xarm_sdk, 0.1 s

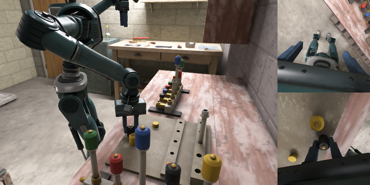R 213 -507 39, -1 0 -100, -100 6 1, 29. L 301 59 389, 0 0 -100, 0 -100 0, 110. Base. Camera 96 -1094 458, 23 89 -40, 97 -25 0
right.set_servo_cartesian([212.9, -506.7, 39.3, 179.5, 0.0, -93.7])
right.set_gripper_position(226)
left.set_servo_cartesian([301.1, 59.2, 389.1, 180.0, 0.0, 0.0])
left.set_gripper_position(850)
base.move(0.0, 0.0, 0.0)

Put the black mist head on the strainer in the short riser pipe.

right.set_servo_cartesian([224.4, -498.3, 63.3, 179.6, 0.0, -93.7])
right.set_gripper_position(0)
left.set_servo_cartesian([301.3, 59.5, 389.4, 180.0, 0.0, 0.0])
base.move(0.1, 0.0, 0.0)
